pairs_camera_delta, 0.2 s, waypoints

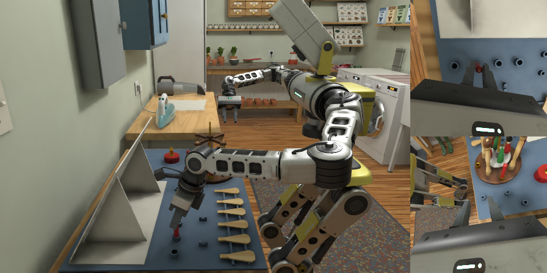R 118 -78 1333, 1 91 -41, -100 1 -1, 39. L -81 234 777, -33 85 41, 25 -34 91, 18. Base. Camera 562, 0 -94 -35

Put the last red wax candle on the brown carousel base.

L: grip=-18 | base forward=+0 left=+0 turn_left=+0.0
